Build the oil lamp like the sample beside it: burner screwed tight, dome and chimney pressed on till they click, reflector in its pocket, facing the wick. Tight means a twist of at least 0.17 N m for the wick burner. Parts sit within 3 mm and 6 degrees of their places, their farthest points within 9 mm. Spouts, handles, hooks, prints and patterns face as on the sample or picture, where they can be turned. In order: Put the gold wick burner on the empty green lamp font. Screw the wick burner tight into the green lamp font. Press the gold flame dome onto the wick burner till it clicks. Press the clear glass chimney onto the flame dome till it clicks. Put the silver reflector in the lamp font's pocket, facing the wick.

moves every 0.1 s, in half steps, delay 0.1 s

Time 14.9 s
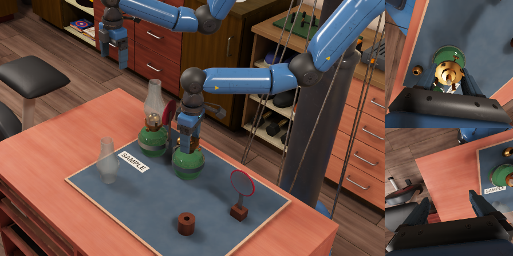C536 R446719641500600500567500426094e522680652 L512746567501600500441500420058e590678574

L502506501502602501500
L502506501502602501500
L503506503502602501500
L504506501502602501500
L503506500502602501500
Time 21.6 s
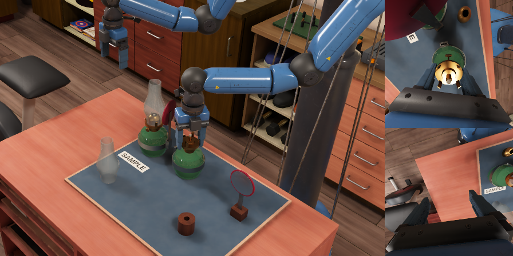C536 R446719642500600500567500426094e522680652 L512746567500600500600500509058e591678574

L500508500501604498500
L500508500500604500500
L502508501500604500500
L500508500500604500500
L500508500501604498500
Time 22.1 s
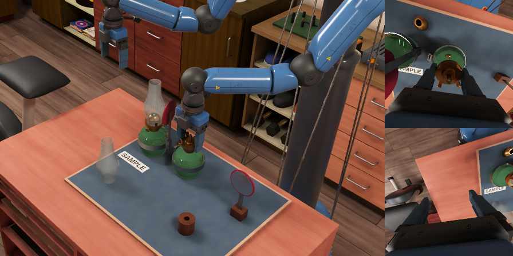C536 R446719641500600500567500426094e522680652 L512746567500600500554500416058e591678574

L500508500500602500500
L500508500500602500500
L500508500500604500500
L500508500500604500500
L500508500500604500500
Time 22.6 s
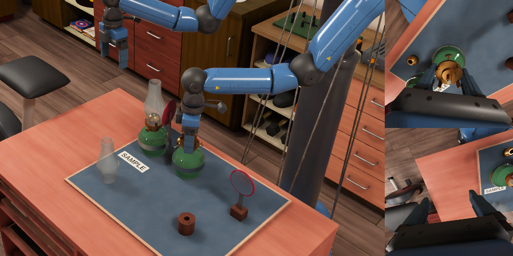C536 R446719642500600500567500426094e522680652 L512746567500600500461500408058e591678574

L500508500500604500500
L500508500500604500500
L500508500500604500500
L500508500500604500500
L500508500500604500500
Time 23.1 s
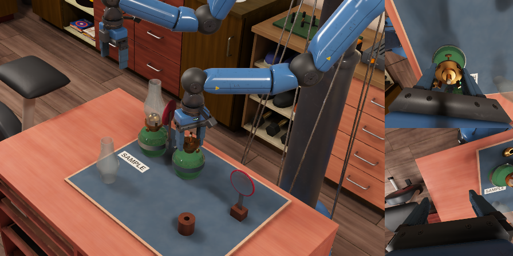C536 R446719642500600500567500426094e522680652 L512747567500600500404500473058e591678574

L500508500500604500500
L500508500500604500500
L500508500500602500500
L500508500500604500500
L500508500500600500500
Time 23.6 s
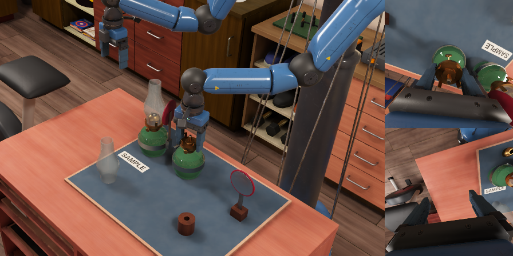C536 R446719642500600500567500426094e522680652 L512747567500600500424500565058e590678574

L500508500500582500500
L500506500500560500536
L500504500500534500500
L500500500
hold
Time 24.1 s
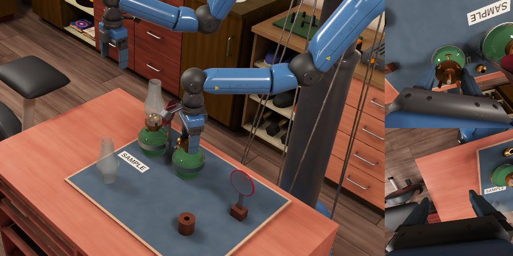C536 R446719641500600500567500426094e522680652 L512747567500600500471500596058e591678574

hold
hold
hold
hold
hold
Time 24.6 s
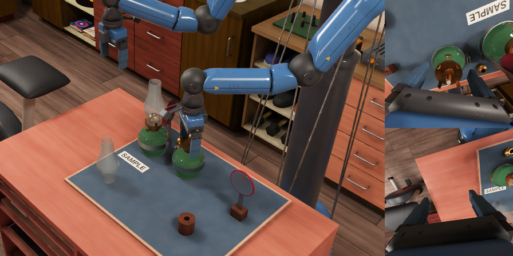C536 R446719641500600500567500426094e522680652 L512747567500600500471500596094e591678574

L502500501500458500500
L502500501500414500500
L500500500500400500500
L501498498500400500500
L501498498500400500500
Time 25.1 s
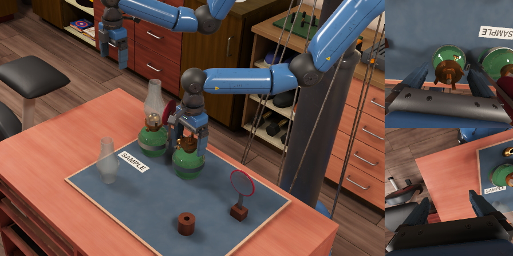C536 R446719641500600500567500426094e522680652 L512747567500600500416500554094e591678574

L500500500500400500500
L500500500500400500500
L500500500500400500500
L502500501500400500500
L502500501500400500500
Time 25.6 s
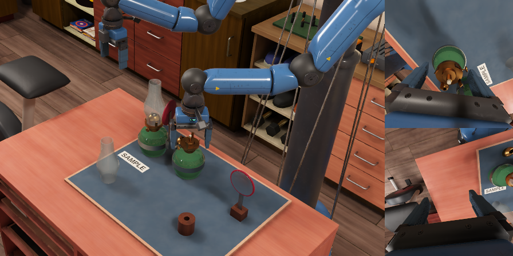C536 R446719641500600500567500426094e522680652 L512747567500600500404500470094e591678574

L500500500498400499500
L500500500498398499500
L500498500500400500500
L502500501500400500500
L500500500500400500500
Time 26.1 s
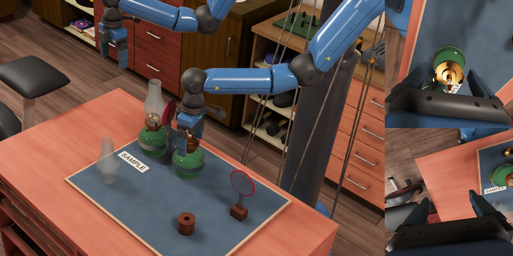C536 R446719641500600500567500426094e522680652 L512747567500600500470500405094e591678574

L500500500500404500476
L501500498500426500500
L503500500500452500500
L502500501500476500500
L500498500500492500500
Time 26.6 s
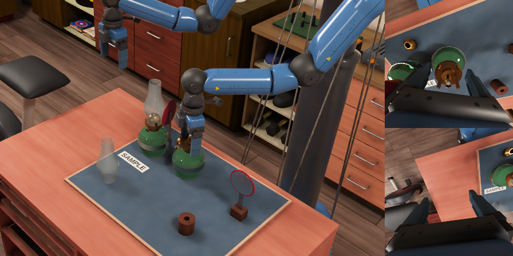C536 R446719641500600500567500426094e522680652 L512747567500600500537500407070e591678574

hold
L500500500500500500460
L500500500500500500460
L500500500500502500460
L500500500500502500490
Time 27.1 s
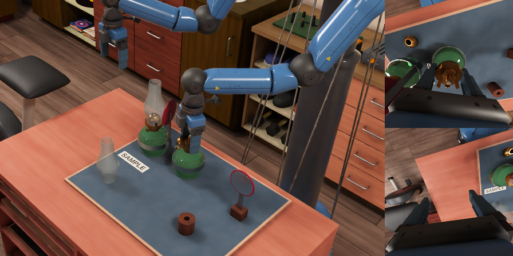C536 R446719642500600500567500426094e522680652 L512747567500600500539500408058e591678574

L500500500500502500490
L500504500500516500490
L500508500500536500500
L500508500502564501500
L500510500502588501500
